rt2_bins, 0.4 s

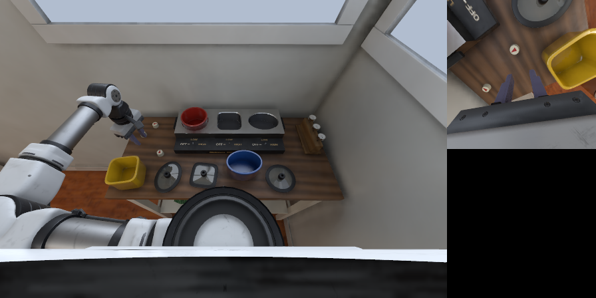R 629 358 935, 1 -1 -100, -95 30 -1, 33. Base. Head 0 57. Camera 240 0 1455, 54 0 -84, 0 -100 0

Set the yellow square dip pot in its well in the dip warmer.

0 84 171 126 128 130 200 177 128 128 128 128 128
